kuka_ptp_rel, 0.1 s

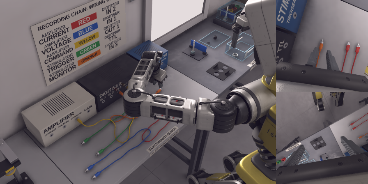R joints 124 43 -88 110 124 -104 73, 339 -150 1088, 0 0 -100, 0 100 0, 110. L joints 84 49 -89 93 -86 69 -25, 505 177 848, 13 -32 -94, -93 -37 0, 26. Torso joints 329. Base. Camera -405 785 1821, 64 -35 -69, -48 -88 0

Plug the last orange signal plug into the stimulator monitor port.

L: PTP_REL {A1 -1.42, A2 -0.98, A3 -0.45, A4 -1.14, A5 -0.91, A6 -1.46, A7 -0.26}
